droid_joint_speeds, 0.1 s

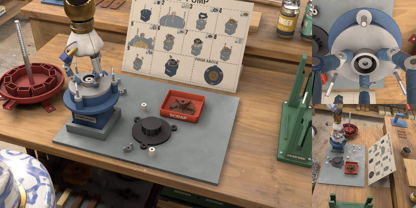R joints 15 19 12 112 -5 50 -57, 473 -31 976, 1 0 -100, 54 84 0, 43, tips 0 -28 146, 27 16 146, -25 15 147. Torso joints 537. Base. Camera -247 -452 1530, 75 24 -62, 31 -95 1

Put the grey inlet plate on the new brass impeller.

[0.00, -0.03, 0.00, -0.02, 0.01, 0.05, -0.01, 0.59, 0.000, -0.059, 0.000, 0.043, 0.028, 0.000, -0.044, 0.028, 0.000, 0.000, 0.000, 0.000, 0.00]
